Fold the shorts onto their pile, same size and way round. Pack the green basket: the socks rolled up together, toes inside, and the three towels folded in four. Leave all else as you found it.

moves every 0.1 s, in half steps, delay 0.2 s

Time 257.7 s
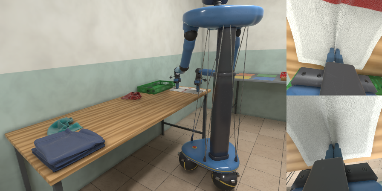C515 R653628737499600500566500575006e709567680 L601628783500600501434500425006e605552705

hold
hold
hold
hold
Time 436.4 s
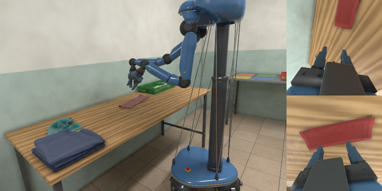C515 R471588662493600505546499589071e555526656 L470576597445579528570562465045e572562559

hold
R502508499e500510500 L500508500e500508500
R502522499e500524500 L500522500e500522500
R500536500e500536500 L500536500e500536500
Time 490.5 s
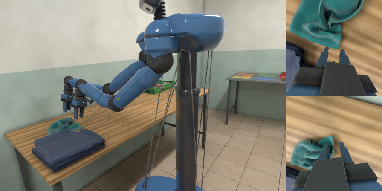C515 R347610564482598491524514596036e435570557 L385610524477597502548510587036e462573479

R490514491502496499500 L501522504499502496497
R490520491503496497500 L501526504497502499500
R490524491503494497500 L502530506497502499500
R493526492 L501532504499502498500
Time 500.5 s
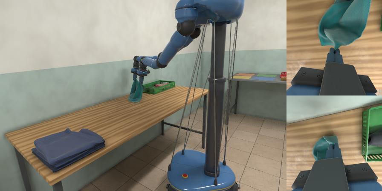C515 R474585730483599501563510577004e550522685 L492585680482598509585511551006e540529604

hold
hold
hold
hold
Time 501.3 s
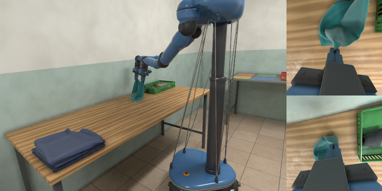C515 R476584733483599501563510577004e552522687 L494585683482598510585510551006e542529607

hold
hold
hold
hold
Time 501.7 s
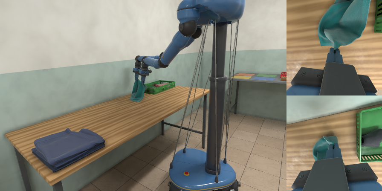C515 R476584734483599501563510577004e552522688 L495585684482598510585510551006e542529607

hold
R502496495500504500500 L497496493500502500500
R502492489501508502500 L494490483499506503500
R503486480500510504500 L490486474500508504500
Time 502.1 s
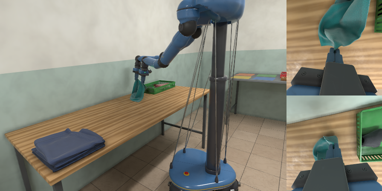C515 R476584734483599501563510577004e552523687 L494585684482598510585510551006e542529606

R507480472500514504500 L485482465500510504500
R509478467500518504500 L482480458498514505500
R508478465500522506500 L481476454498516505500
R508478465500522506500 L480476452498516505500
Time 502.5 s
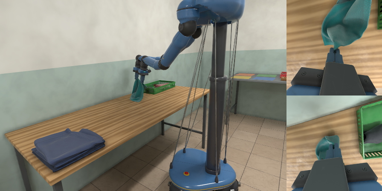C515 R477581729480598503570512571004e556531682 L492582677480597510588513545006e542535601

R508478463500522506500 L480478452498514505500
R508478463500522506500 L480478452498514505500
R509480462500520504500 L479478450498516505500
R508480463500520504500 L480480452498516505500
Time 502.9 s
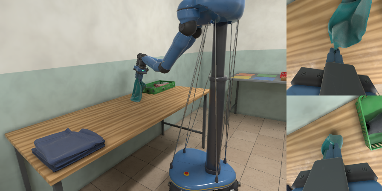C515 R479577722476597506579515560004e559536677 L488577668478597511592517535006e542540595

R508480465500522506500 L480482452498514505500
R508482463500522506500 L480482452498514507500
R509484462500522506500 L479482450498516507500
R509484462500520506500 L479482450498516505500
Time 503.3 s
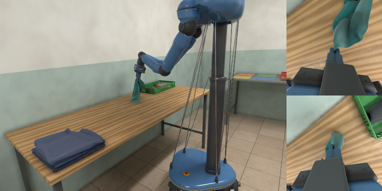C515 R480572714473596511587519546004e563542672 L483573657475596513595521524006e542544589

R508484463500520506500 L477482451498516505500
R508484463500522506500 L480484452498516505500
R508486463500522504500 L480486452498514505500
R509488462498520505500 L479486450498514507500
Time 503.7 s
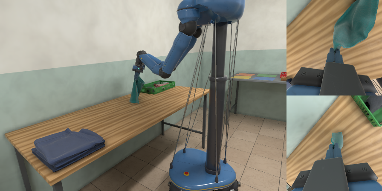C515 R482569705471594515592523531004e566546666 L478569646473595515596526512006e541547582

R508486463500520506500 L477486451498516507500
R509486462500522506500 L479486450498516505500
R509486462500522506500 L479486450498516505500
R508488463500522506500 L479486450498516507500
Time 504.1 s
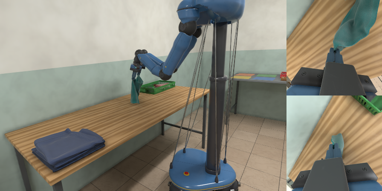C515 R484565696469593521595528514004e569549660 L473566634470594517595531499006e541550575

R507488461500522506500 L479488448498516507500
R509488460500522506500 L477488451498516505500
R509490462500522506500 L477488451498516505500
R509490462500522506500 L479490450498516507500
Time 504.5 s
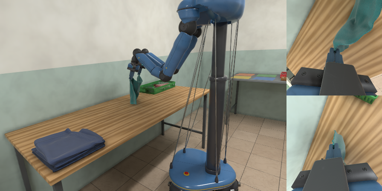C515 R486563689469591526595533500004e570551656 L469563624468593520593535488006e541552571

R508490463500522506500 L479492450496514508500
R507492467500520506500 L482492458498512505500
R507494474500516504500 L485492465500512504500
R504498482499512503500 L488494474499508503500
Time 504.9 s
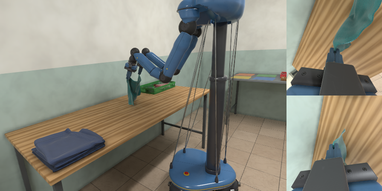C515 R488561679469590532591538482004e572552650 L464561612466591522589539475006e539553565

R502498489499508503500 L494498485499504503500
L498500494
R502500499
hold
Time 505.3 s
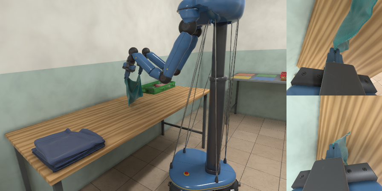C515 R489560676469589534588540475004e573553649 L462560607465591524587541471006e539554563

hold
L500498500500502500500
hold
R499498498
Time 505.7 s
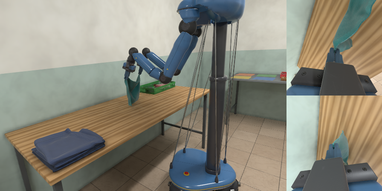C515 R489560676469589534588540475004e573553649 L462560607465591524586541470006e539553563

hold
R499498498
hold
hold
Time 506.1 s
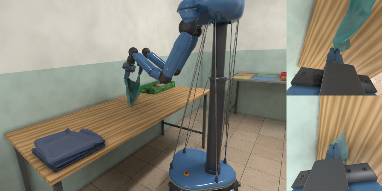C515 R489560675469589534588540475004e573553649 L461560607466591524586541470006e539553563

hold
hold
hold
hold
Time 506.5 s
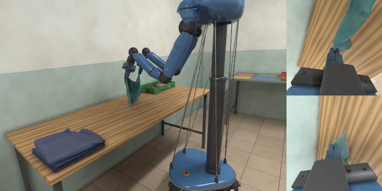C515 R489560675469589534588540475004e572552649 L461560607466591524586541470006e539553563

hold
hold
hold
hold
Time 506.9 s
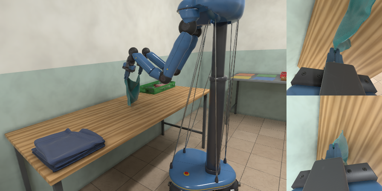C515 R489560675469589534588540475004e572552649 L461560607466591524586541470006e539553563

hold
hold
hold
hold
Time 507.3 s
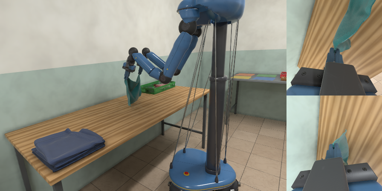C515 R489560675469589534588540475004e572552649 L461560607466591524586541470006e539553563

hold
hold
R503502501 L501502497
R503504503 L500504496
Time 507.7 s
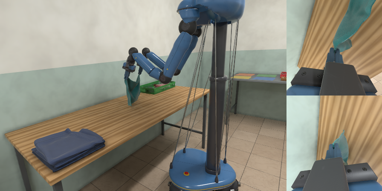C515 R489560675469589534588540475004e572552649 L461560607466591524586541470006e539553563

R507504506499500498500 L502504493497500499500
R509506507497500499500 L504506492
R509508507 L504508492496500500500
R510510509497502499500 L503510490496500500500
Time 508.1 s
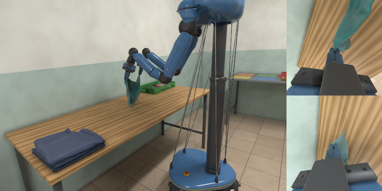C515 R490561676470589533588539475004e574553649 L462561606466591523586540469006e540554562

R512510508497502499500 L502510489496500500500
R512510508497500499500 L502510489496500500500
R510508509497500499500 L503508490
R507506508497500499500 L504506492497500499500
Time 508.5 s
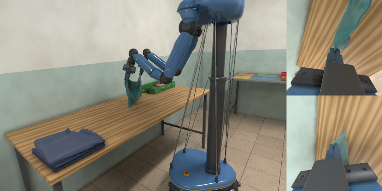C515 R492563678471590532588538473004e575554650 L462563604466592520587539468006e540554562

R506504504 L502504495
R503504501 L501504497
hold
hold
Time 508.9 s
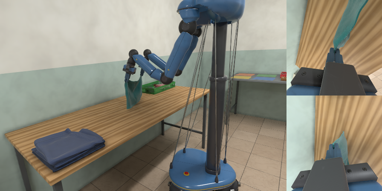C515 R493565680471591530589537473004e577554651 L463565602467593518587537468006e541555561

hold
hold
hold
R503498501
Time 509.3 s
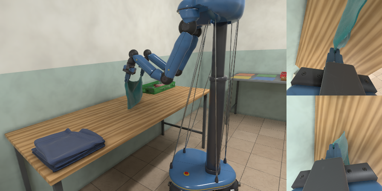C515 R493565679471591530589537473004e577554651 L463565602467593518587537468006e541555561

hold
hold
R500500500
hold
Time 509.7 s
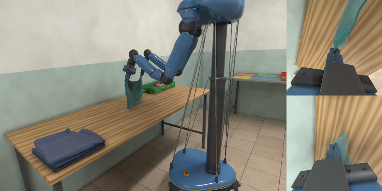C515 R493565680471591530589537473004e577554651 L463565602467593518587537468006e541555561

hold
hold
hold
hold
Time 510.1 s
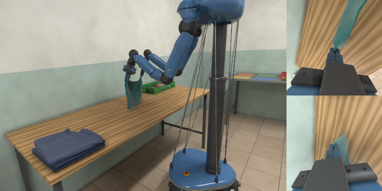C515 R493565680471591530589537473004e577554651 L463565602467593518587537468006e541555561

hold
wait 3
R507502497498500501500 L505500496
R514504497 L512504491
R524506495498500501500 L521508488
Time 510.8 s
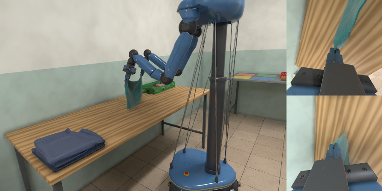C515 R493565680471591530589537473004e577555651 L463565602467593518587537468006e542555561

R531510493 L527510486
R537514490498502501500 L534512481
R538516488497502499500 L537516480
R539518485 L538518482497500499500
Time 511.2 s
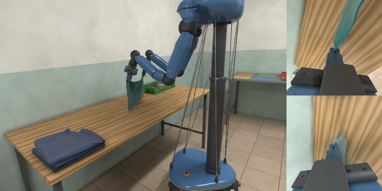C515 R499567678471591529589537472004e584557650 L467567599467593518587537468006e547557558

R539520483499500498500 L537520484
R537522486499500498500 L537522486499502496500
R537522486499500496500 L537522486
R537524484 L537522484499500498500
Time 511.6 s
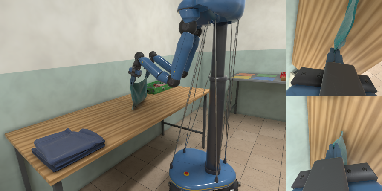C515 R507571676472592528589536471004e590559648 L475571596467593517587537467006e554560555

R535524485499500498500 L537524484499500498500
R536524487499502498500 L537526484499500496500
R536524487499502496500 L536526487499500496500
R535528485499500496500 L534526487499500496500
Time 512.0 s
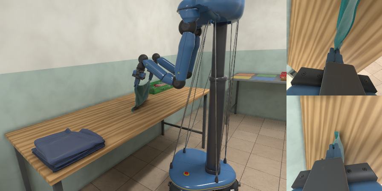C515 R515576672473592528589534471004e599561646 L483576593469594517588535467006e562562550

R535528485499500496500 L534528487499500496500
R536528487498500494500 L535528485498500494500
R534528487498502494500 L535528485498500494500
R533530486498502494500 L534530487498500494500
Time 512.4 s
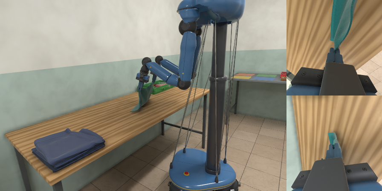C515 R523583669476593527590531470004e610562645 L492583589472595516589532466006e572562545

R533532486497502493500 L534532487497502493500
R531532486495502491500 L531532486497502491500
R530532489494502489500 L529532487496500489500
R524530491496502489500 L524530491496500489500
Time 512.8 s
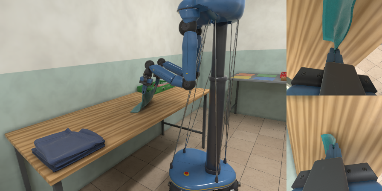C515 R531590666482595525591526468004e617562644 L499590586477596514590526465006e578562542

R519526493496502489500 L519526493496500489500
R513518495497502491500 L513518495497500491500
R507512497498500494500 L507510497498502494500
R503506497 L504506499499502496500
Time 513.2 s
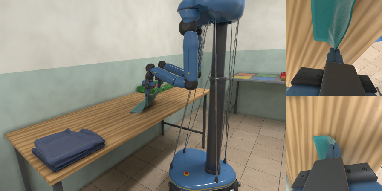C515 R536596664490597522592517466004e618562644 L504596584485598511592518465006e580562541

hold
hold
L500498500
hold
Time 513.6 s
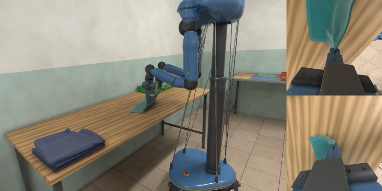C515 R537597664491597522593516466004e618562644 L505597584488599511592515464006e579562541

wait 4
R494500502499502498500 L496500501
R488502507499502496500 L491502503497500497500
R480504510496500495500 L483506506496500495500
R474508510495500493500 L478508508497500493500
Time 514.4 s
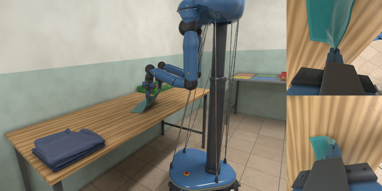C515 R536597664492597522593515465004e616562644 L504597584488599510592515464006e578562542

R468510512495502491500 L474508510497500491500
R464510513494502489500 L471510509496500489500
R463512514494502489500 L469512509495500487500
R464514513493502488500 L469514509495500487500
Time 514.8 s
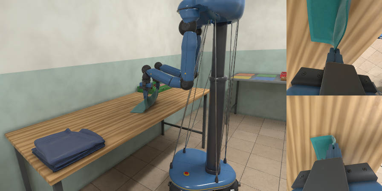C515 R530599666498598518593508464004e605562646 L499599586494600508593508463006e569562547

R465514515493502488500 L470516511495500487500
R466514513493502488500 L470516511495502487500
R468518512493502486500 L469516509494502485500
R466520513493502486500 L469518509494500485500
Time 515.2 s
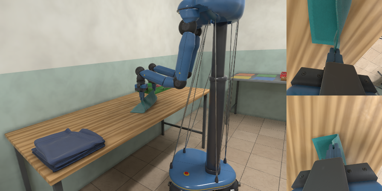C515 R521603670508599513593497463004e592560648 L492603588504600504593497463006e558561552

R466520513493504486500 L469522509493500486500
R468522512493502488500 L469522509493502486500
R470524511493502488500 L472522510493502488500
R470526511493502488500 L472526510493500488500
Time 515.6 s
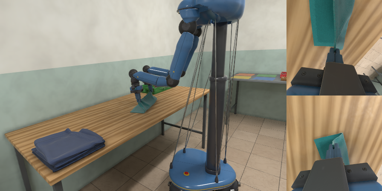C515 R514607672519598507591485461004e579555652 L485607590516599499591484463006e546557558

R470526511494502489500 L473528508493500488500
R474528510494502489500 L475528507494500489500
R478532508495502491500 L479532508495500493500
R481532507495500493500 L481532507497500493500
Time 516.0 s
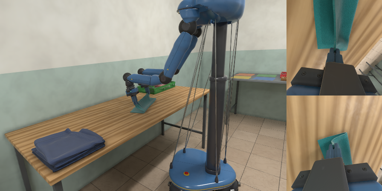C515 R507613675529596502588474461004e566548656 L479613592526596493589473463006e535552563

R485530506495500498500 L485530506498500494500
R491526503496500500500 L491526503
R494520502497500499500 L496520501499500498500
R496510501 L496510501
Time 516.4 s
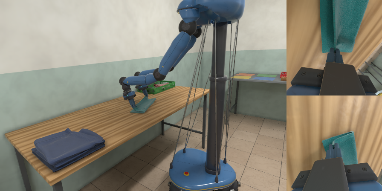C515 R503621676533594498587469462004e558542659 L475621594531595491588468464006e527547566

R500504500 L498504501
hold
R500500500
hold
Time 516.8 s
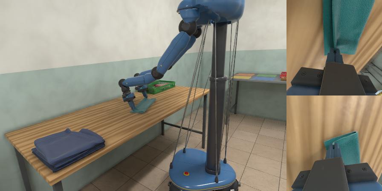C515 R503623676534594497587468462004e556540659 L475623594532594491587467464006e526545567

hold
R500500500 L492500501
R498502501500500500510 L485502501500500500509
R496500501 L486500503
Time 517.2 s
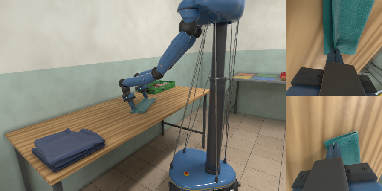C515 R503623677533594497587468462004e556540659 L475623594532594491587467464006e525545567

R496498501500500500528 L491498503500500500527
R495496504 L493496505
R493490505500500500518 L495492504500500500506
R489474506501500504500 L491474505501500504500
